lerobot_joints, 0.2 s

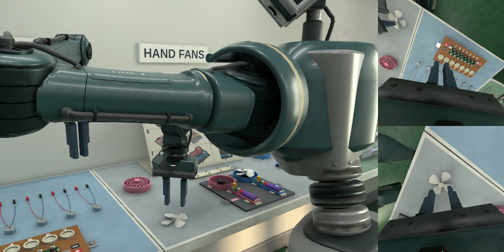R joints 90 -5 -107 97 -92 73 -17, 312 104 59, 0 1 -100, 87 50 0, 32. L joints 106 73 -93 117 100 -99 44, 380 328 232, 1 0 -100, 0 100 0, 12. Torso joints 385. Base. Camera -189 625 417, 64 -74 -21, -75 -66 1
{"right_j1.pos": 90.1, "right_j2.pos": -5.3, "right_j3.pos": -106.9, "right_j4.pos": 97.4, "right_j5.pos": -92.3, "right_j6.pos": 72.9, "right_j7.pos": -16.8, "right_grip.pos": 29, "left_j1.pos": 106.5, "left_j2.pos": 73.5, "left_j3.pos": -93.2, "left_j4.pos": 117.2, "left_j5.pos": 99.7, "left_j6.pos": -98.8, "left_j7.pos": 44.2, "left_grip.pos": 11, "t1.pos": 385.1, "forward.pos": 0.0, "left.pos": 0.0, "turn_left.pos": 0.0}

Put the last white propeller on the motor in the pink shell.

{"right_j1.pos": 89.2, "right_j2.pos": -5.6, "right_j3.pos": -107.8, "right_j4.pos": 96.7, "right_j5.pos": -93.1, "right_j6.pos": 72.3, "right_j7.pos": -17.6, "right_grip.pos": 29, "left_j1.pos": 106.5, "left_j2.pos": 73.5, "left_j3.pos": -93.2, "left_j4.pos": 117.1, "left_j5.pos": 99.7, "left_j6.pos": -98.7, "left_j7.pos": 44.2, "left_grip.pos": 11, "t1.pos": 385.1, "forward.pos": 0.0, "left.pos": 0.0, "turn_left.pos": 0.0}
